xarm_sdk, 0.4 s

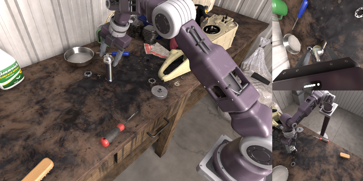R 703 -28 124, 30 8 -95, -92 -25 -31, 63. Camera 187 352 567, 47 -53 -70, -69 -72 7
arm.set_servo_cartesian([703.5, -28.4, 123.7, -162.0, 0.0, -75.0])
arm.set_gripper_position(485)

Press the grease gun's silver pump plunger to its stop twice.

arm.set_servo_cartesian([703.4, -28.4, 124.1, -162.0, 0.0, -75.0])
arm.set_gripper_position(276)
